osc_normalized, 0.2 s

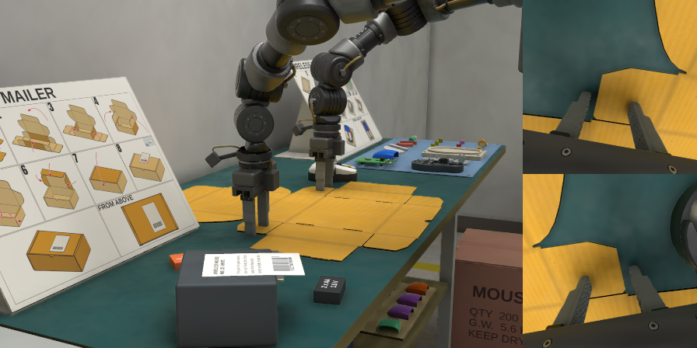R 583 -261 14, 0 6 -100, -3 -100 -6, 50. L 595 134 14, 0 -6 -100, -3 -100 6, 50. Base. Camera 86 1289 379, 39 -90 -20, -92 -39 -1

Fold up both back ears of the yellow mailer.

[0.000, 0.048, 0.018, 0.000, 0.000, 0.000, 0.09, -0.008, -0.044, 0.017, 0.000, 0.000, 0.000, 0.09, 0.000, 0.000, 0.000]
